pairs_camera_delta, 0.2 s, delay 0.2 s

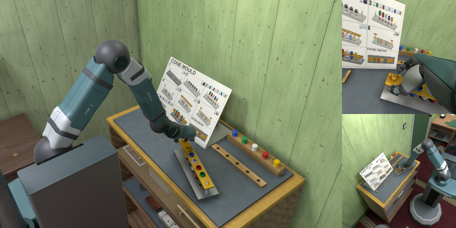R 57 111 1433, -5 49 87, 99 -10 12, 29, tips 15 16 125, 15 77 125, 7 44 74. Base. Camera 1918, -1 -80 -60

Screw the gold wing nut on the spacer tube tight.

position x=+0 y=-1 z=-3 rotation rx=-5.3 ry=-3.6 rz=-4.0 grip=-1 thumb thumb_x=+0 thumb_y=+0 thumb_z=+0 index index_x=+0 index_y=+0 index_z=+0 middle middle_x=+0 middle_y=+0 middle_z=+0 | base forward=+0 left=+0 turn_left=+0.0
